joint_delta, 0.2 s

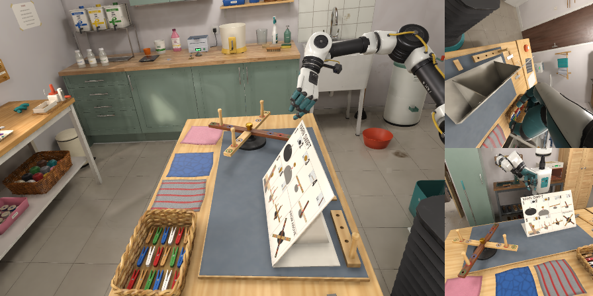R joints -1 128 87 -16 62 62, 488 -355 347, 56 -12 -82, -2 99 -15, 19, tips 15 23 124, 15 70 126, 7 43 74, -10 41 66, -22 39 59. Torso joints 277. Base. Camera 749 525 770, -1 -86 -51, -99 7 -10

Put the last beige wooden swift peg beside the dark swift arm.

R499498498500501499499t500500500i500500500m500500500r500500499l500500500 B494556485
